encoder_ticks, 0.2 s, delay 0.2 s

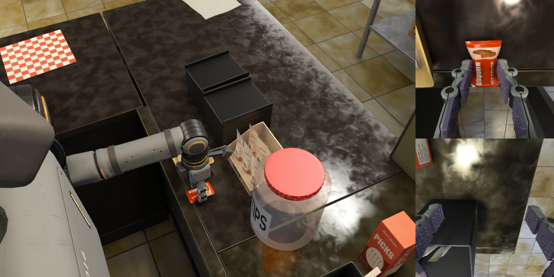R joints 49 0 50 0 -99 0, 641 -216 175, 0 0 -100, 0 -100 0, 106. L joints -11 23 106 23 -93 7, 372 312 44, 0 0 -100, 1 -100 0, 34. Torso joints 874. Camera 202 -228 937, 23 60 -77, 91 -40 -4
2608,2048,2614,2048,923,2048,106,1919,2314,3252,2309,993,2123,34,874

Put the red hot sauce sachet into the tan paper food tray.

2608,2048,2613,2048,923,2048,106,1920,2340,3291,2336,957,2146,34,874
